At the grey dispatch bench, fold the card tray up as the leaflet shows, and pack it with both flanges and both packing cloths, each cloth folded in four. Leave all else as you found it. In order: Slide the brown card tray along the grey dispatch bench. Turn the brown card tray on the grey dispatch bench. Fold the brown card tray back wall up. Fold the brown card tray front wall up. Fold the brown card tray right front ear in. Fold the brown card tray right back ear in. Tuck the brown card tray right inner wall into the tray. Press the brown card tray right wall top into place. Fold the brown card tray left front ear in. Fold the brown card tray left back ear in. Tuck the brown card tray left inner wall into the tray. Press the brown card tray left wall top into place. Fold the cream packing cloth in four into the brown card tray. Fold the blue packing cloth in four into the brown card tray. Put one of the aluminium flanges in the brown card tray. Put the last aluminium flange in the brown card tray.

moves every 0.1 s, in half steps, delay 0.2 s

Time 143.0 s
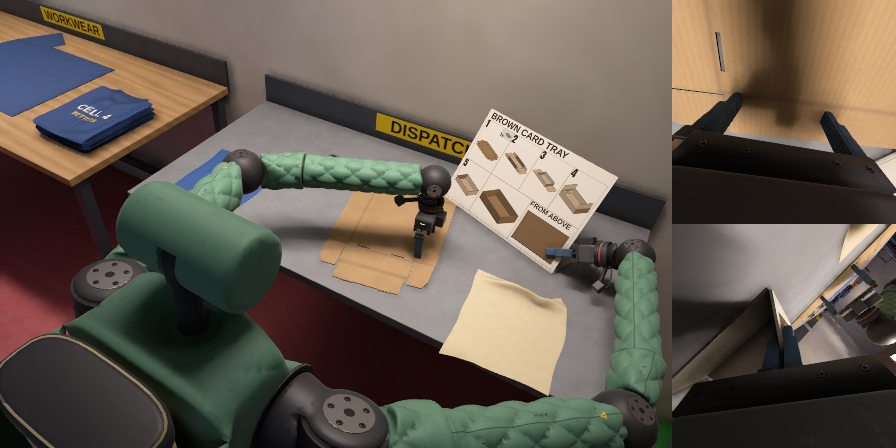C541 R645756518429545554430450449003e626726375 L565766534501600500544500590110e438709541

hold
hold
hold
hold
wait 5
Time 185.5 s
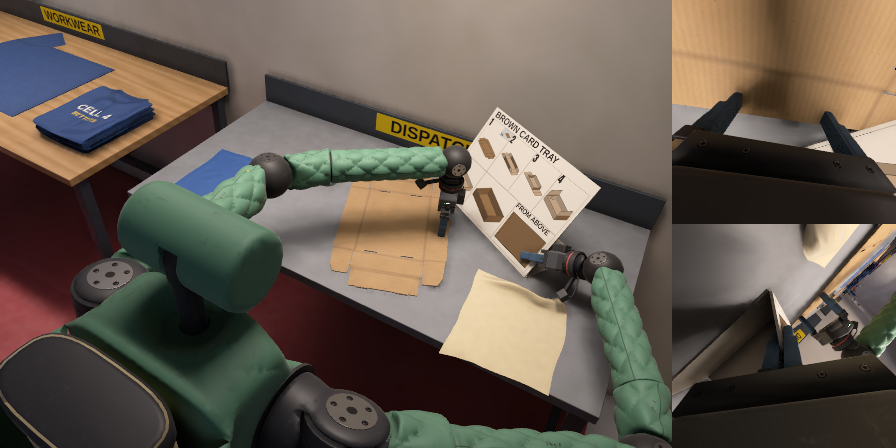C541 R628757515442545568421450464003e629727354 L582764556501600501526499597110e456707534

hold
hold
hold
hold
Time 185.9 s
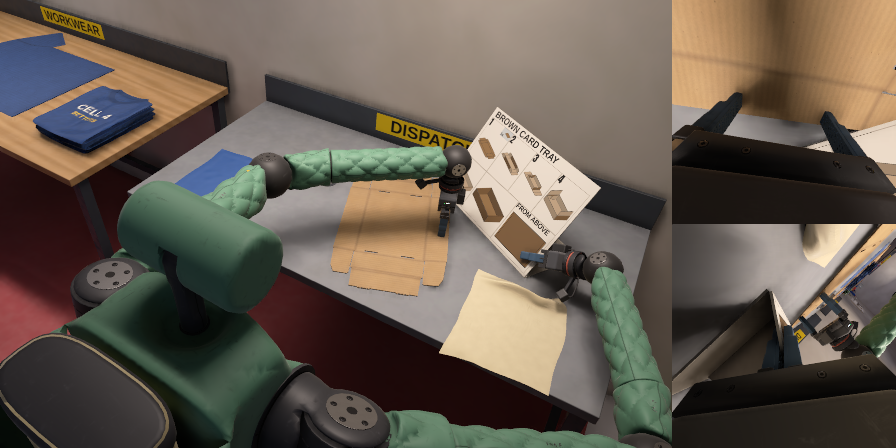C541 R628757515442545568421450464003e629727354 L582764556501600501526499597110e456707534

hold
hold
hold
hold
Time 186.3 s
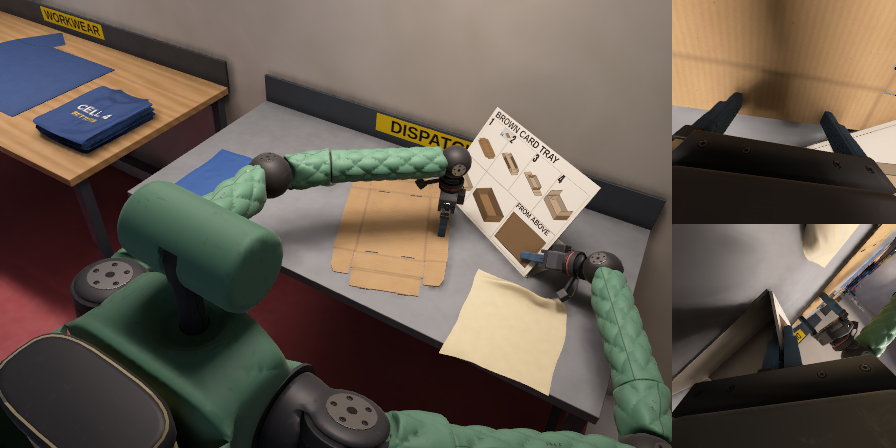C541 R628757515442545568421450464003e629727354 L582764556501600501526499597110e456707534

hold
hold
hold
hold
hold
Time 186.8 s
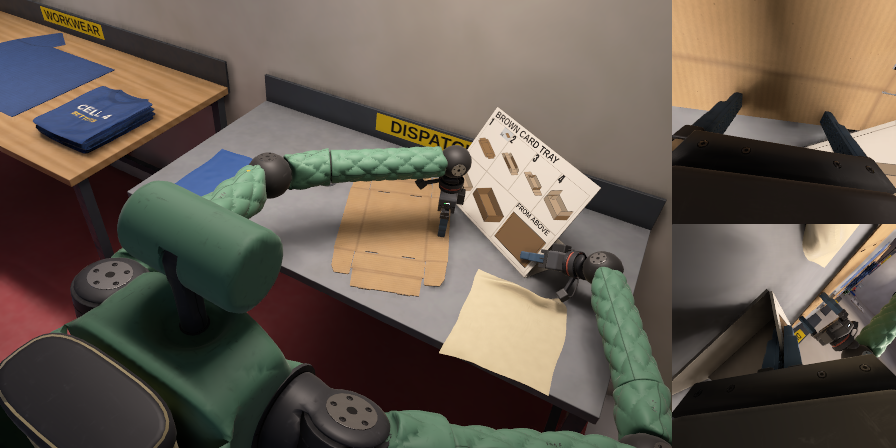C541 R628757515442545568421450464003e629727354 L582764556501600501526499597110e456707534

hold
hold
hold
hold
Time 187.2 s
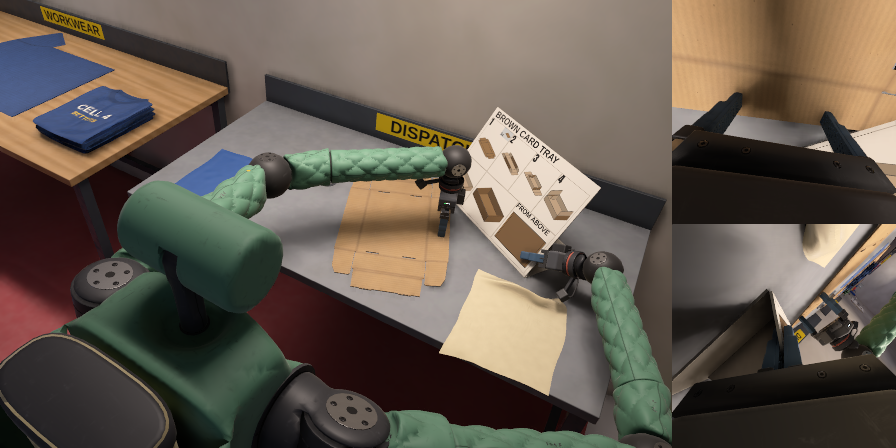C541 R628757515442545568421450464003e629727354 L582764556501600501526499597110e455707534

hold
hold
hold
hold
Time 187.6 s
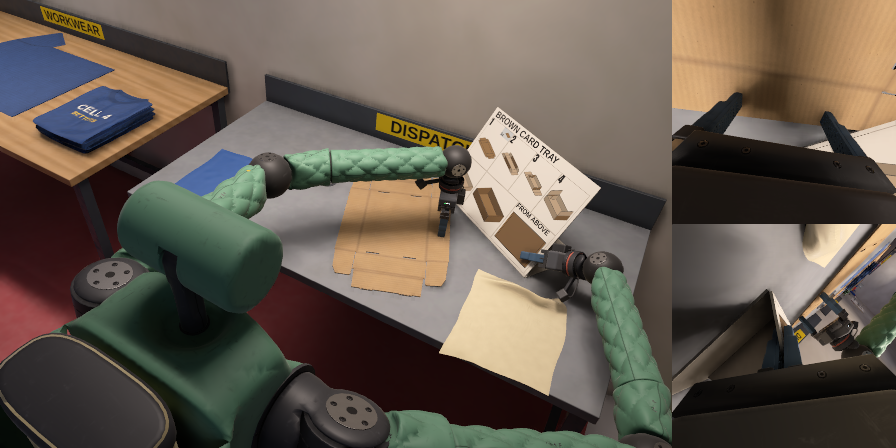C541 R628757515442545568421450465003e629727354 L582764556501600501526499597110e455707534

hold
hold
hold
hold
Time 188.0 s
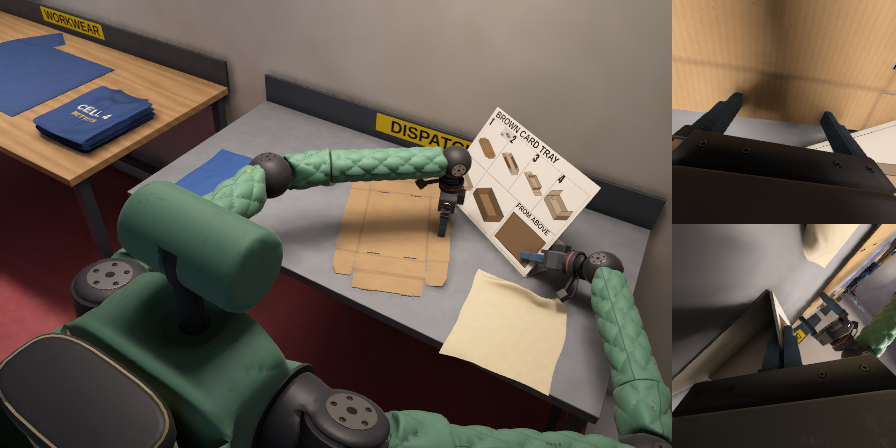C541 R628757515442545568421450464003e629727354 L582764556501600501526499597110e456707534

hold
hold
hold
hold
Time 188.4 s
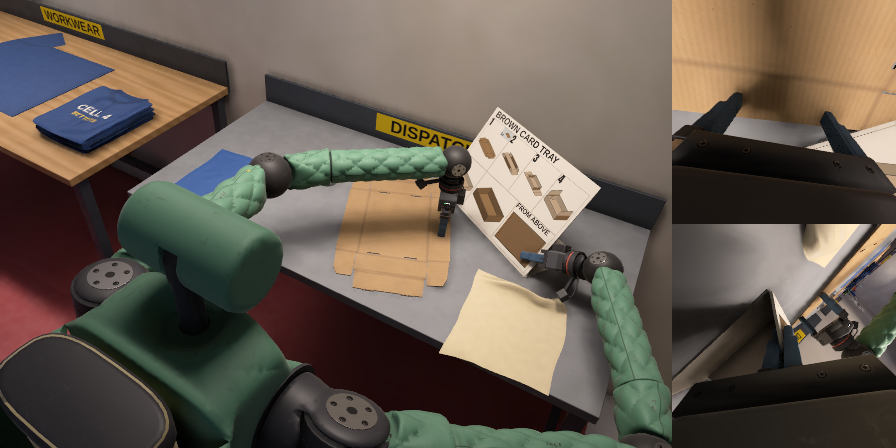C541 R628757515442545568421450465003e629727354 L582764556501600501526499597110e455707534

hold
hold
hold
hold
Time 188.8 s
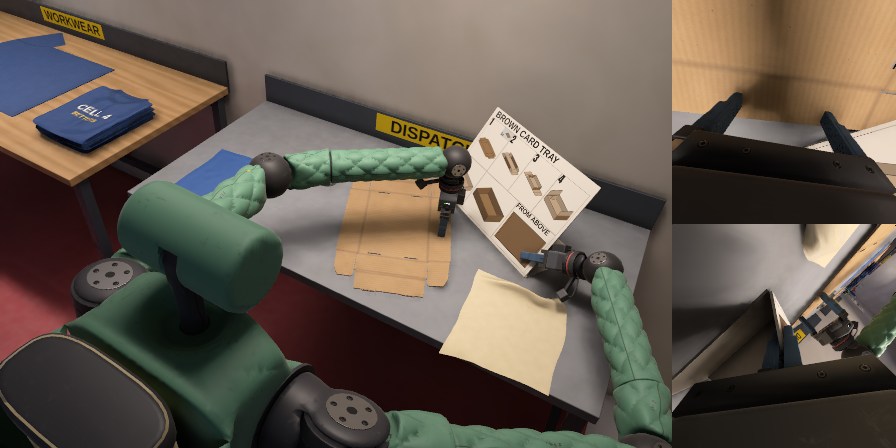C541 R628757515442545568421450464003e629727354 L582764556501600501526499597110e455707534

hold
hold
hold
hold
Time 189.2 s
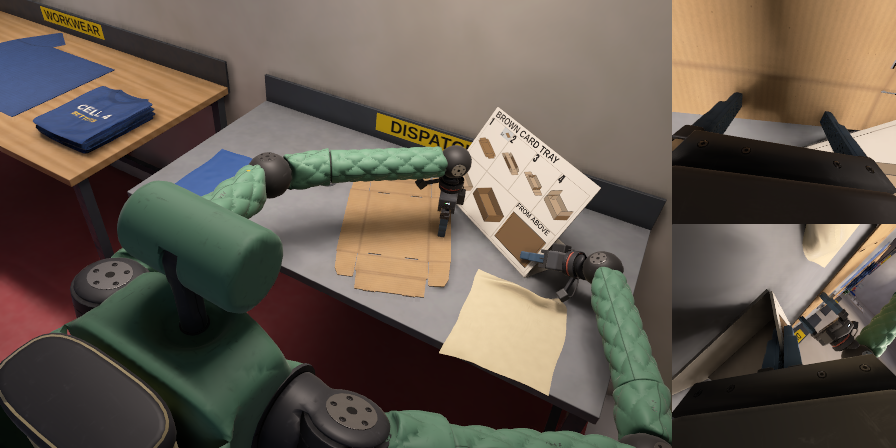C541 R628757515442545568421450464003e629727354 L582764556501600501526499597110e455707534

hold
hold
hold
hold
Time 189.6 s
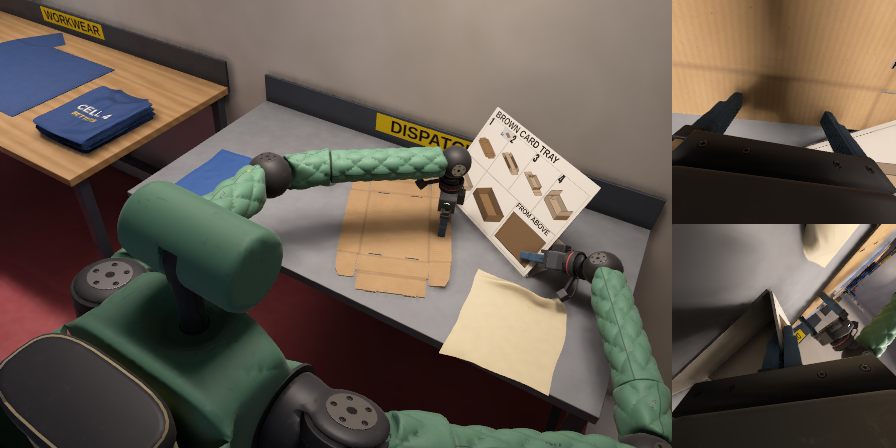C541 R628757515442545568421450464003e629727354 L582764556501600501526499597110e455707534

hold
hold
hold
hold
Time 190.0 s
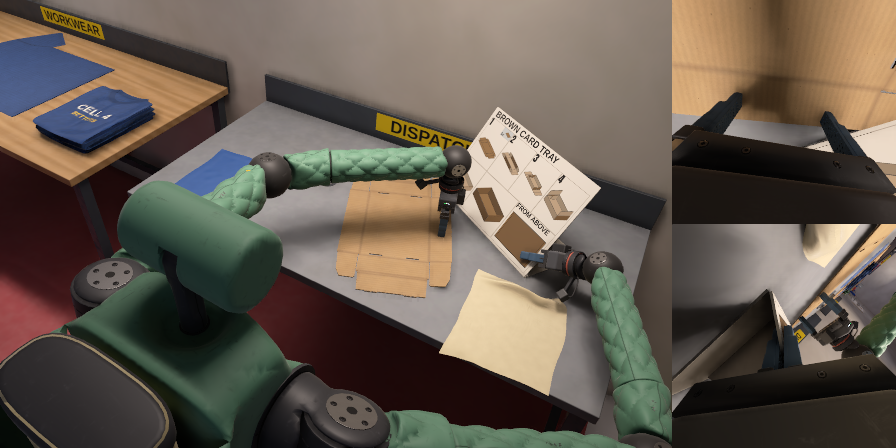C541 R628757515442545568421450464003e629727354 L582764556501600501526498597110e455707534

hold
hold
hold
hold
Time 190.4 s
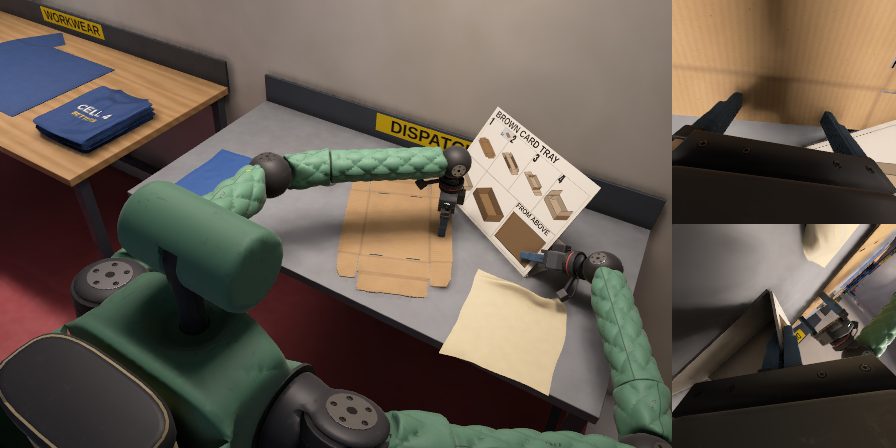C541 R628757515442545568421450464003e629727354 L582764556501600502526498597110e455707534

hold
hold
hold
hold
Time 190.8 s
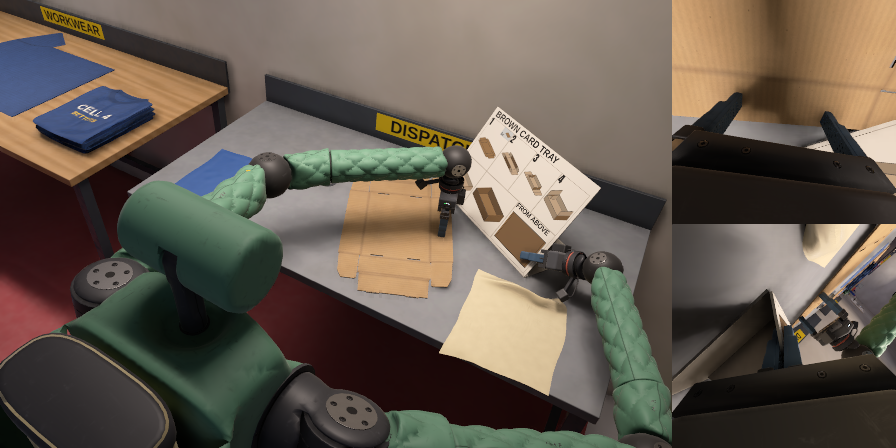C541 R628757515441545568421450464003e629727354 L582764556501600501526498597110e455707534

hold
hold
hold
hold
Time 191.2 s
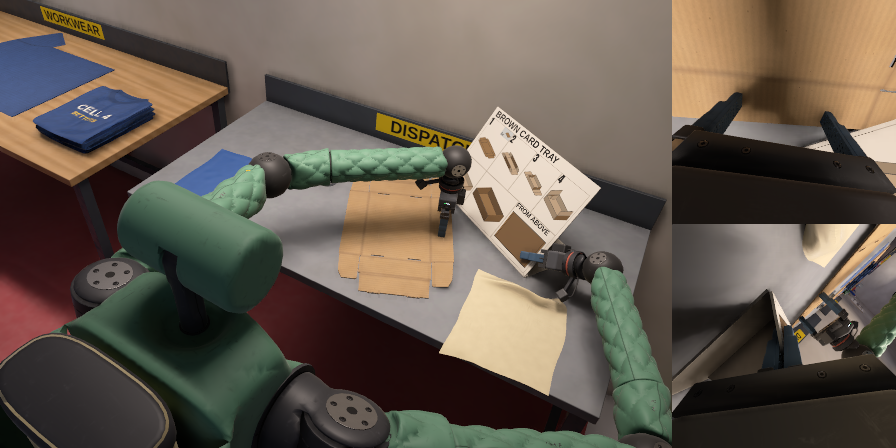C541 R628757515441544568421450464003e629727354 L582764556501600502526498596110e455707535

hold
hold
hold
hold
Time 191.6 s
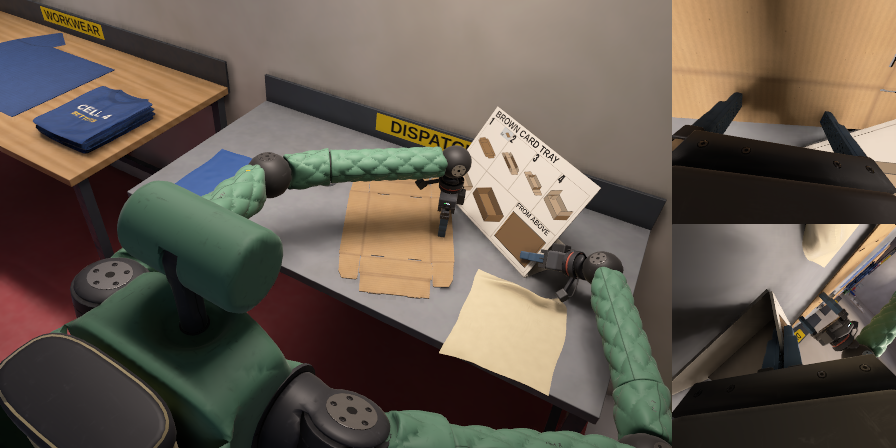C541 R628757515441544568421450464003e629727354 L582764556501600502526498596110e455707535

hold
hold
hold
hold
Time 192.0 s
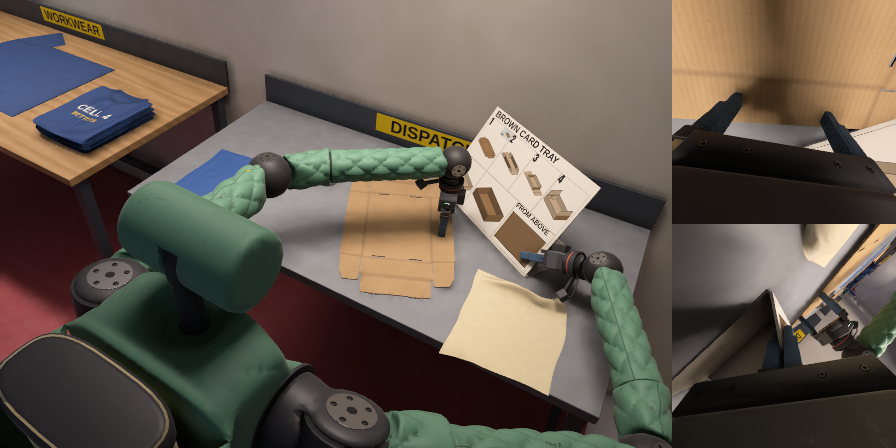C541 R628757515441544568421450464003e629727354 L582764556501600502526498596110e455707535

hold
hold
hold
hold
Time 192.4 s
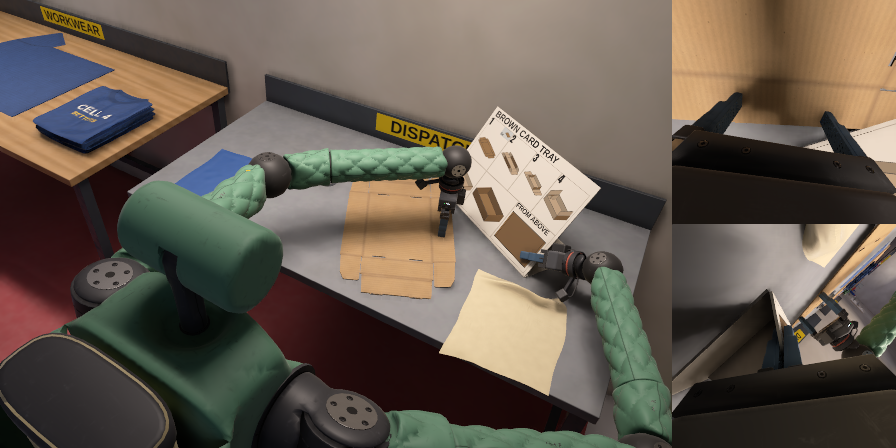C541 R628757515441544568421450464003e629727354 L582764556501600502526498596110e455707535

hold
hold
hold
hold
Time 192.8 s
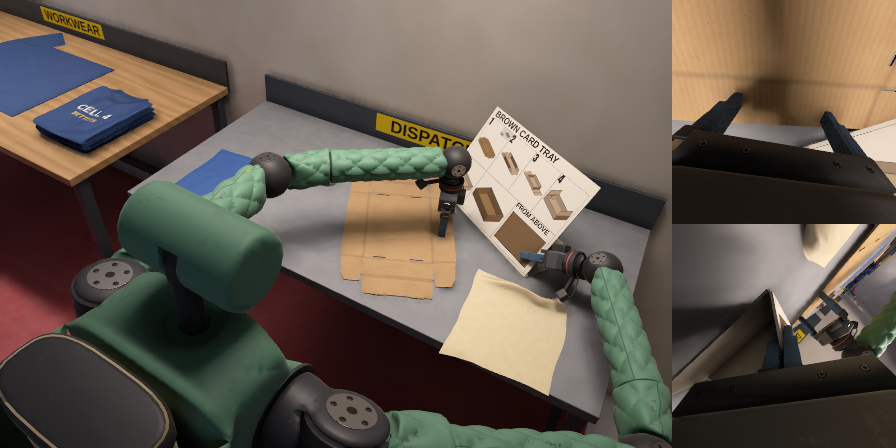C541 R628757515441544568421450464003e629727354 L582764556501600502526498596110e455707535

hold
hold
hold
hold
hold
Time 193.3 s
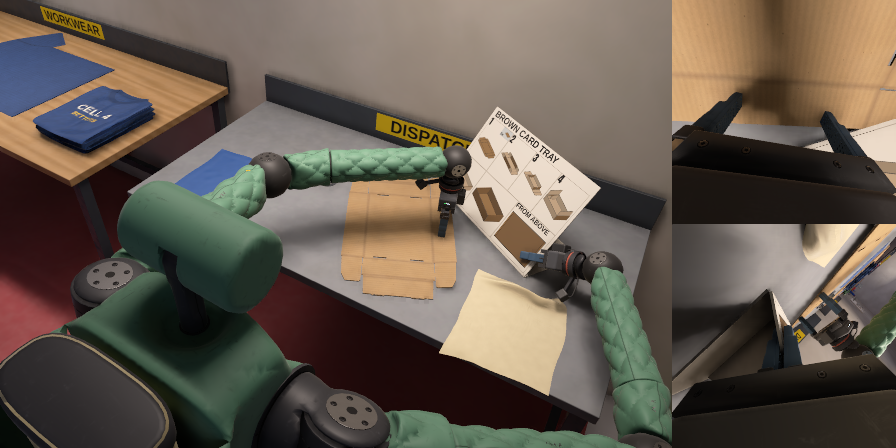C541 R628757515441544568421450464003e629727354 L582764556501600502526498596110e455707535

hold
hold
hold
hold
hold
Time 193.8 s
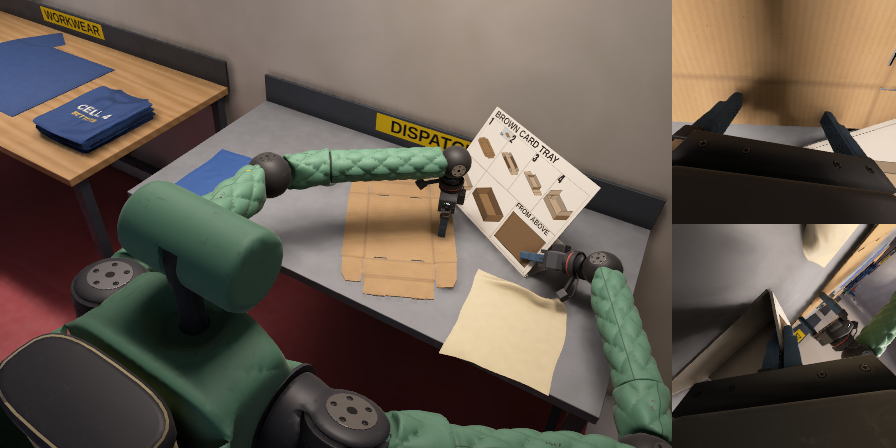C541 R628757515441544568421450464003e629727354 L582764556501600502526498596110e455707535

hold
hold
hold
hold
hold
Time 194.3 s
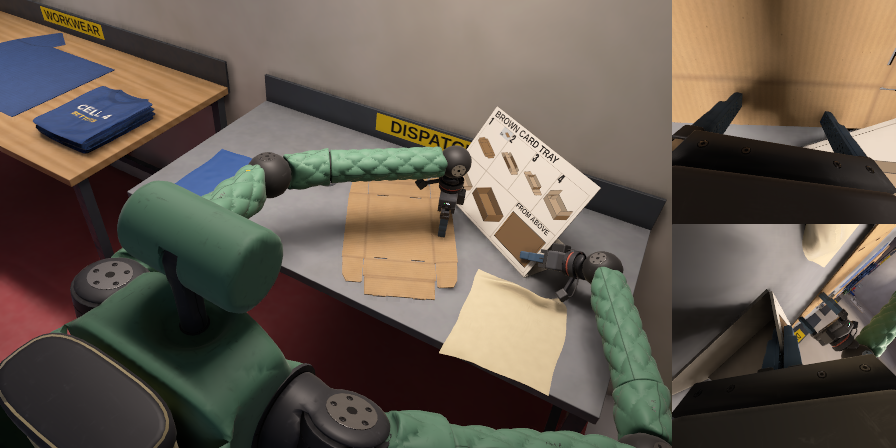C541 R628757515441544568421450464003e629727354 L582764556501600502526498596110e455707535

hold
hold
hold
hold
hold
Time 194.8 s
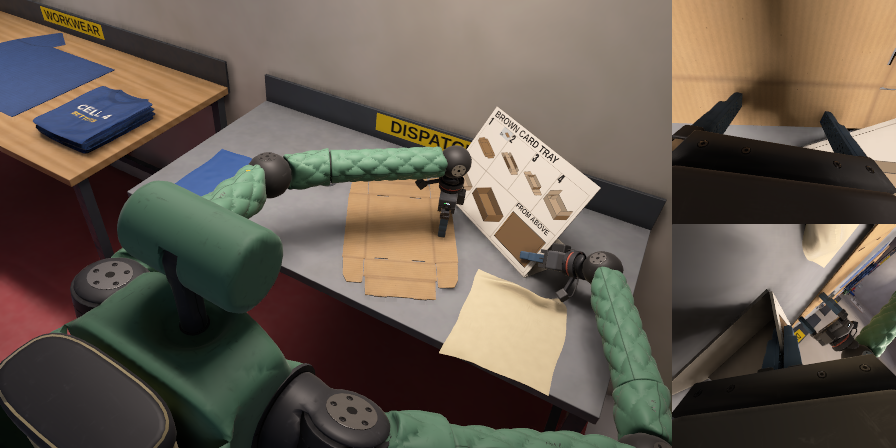C541 R628757515441544568421450464003e629727354 L582764556501600502526498596110e455707534

hold
hold
hold
hold
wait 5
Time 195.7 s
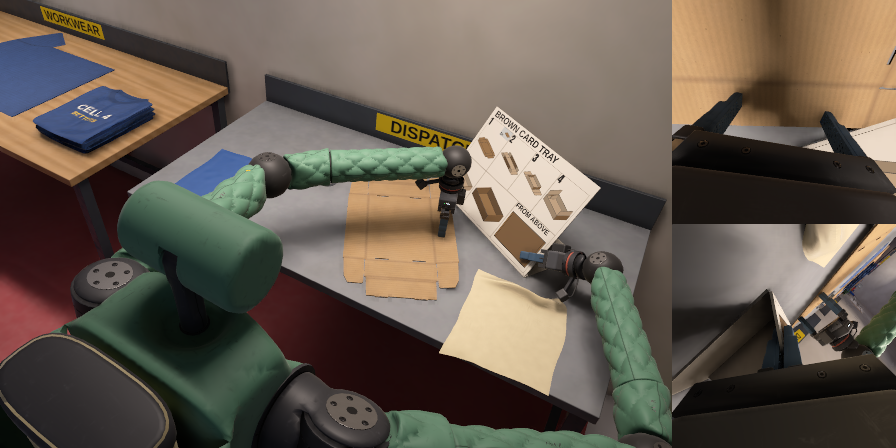C541 R628757515441544568421450464003e629727354 L582764556501600502526498596110e455707535

hold
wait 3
L494504499497498502500
R499498498 L496504501497496502500
hold
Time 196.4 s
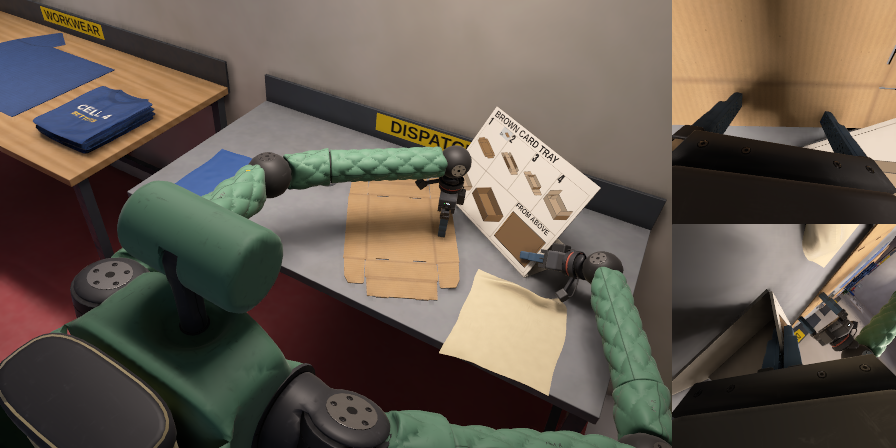C541 R628757515441544568421450464003e629727354 L582764556501600502526498596110e455707535

R499498498 L496504501497496502500
R497498499
L494504499497496502500
R496498498
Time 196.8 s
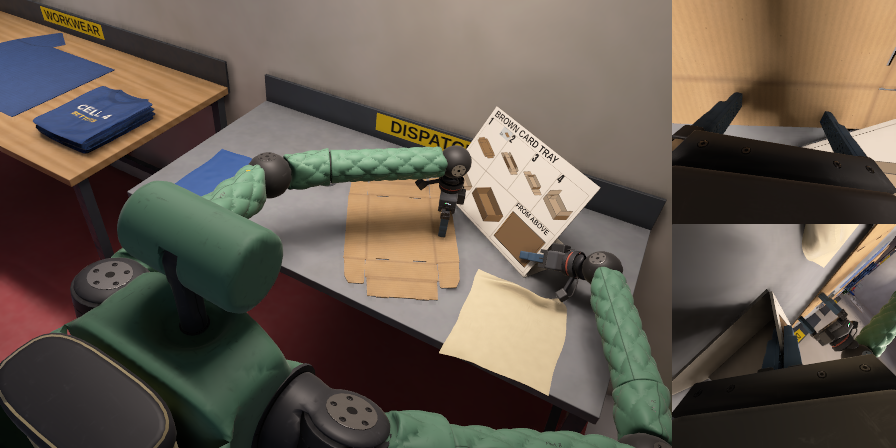C541 R628757515441544568421450464003e629727354 L582764556501600502525498597110e455707534

L494504499495496503500
L497504499495496503500
R497498499 L497504499497496502500
L496504501497496502500
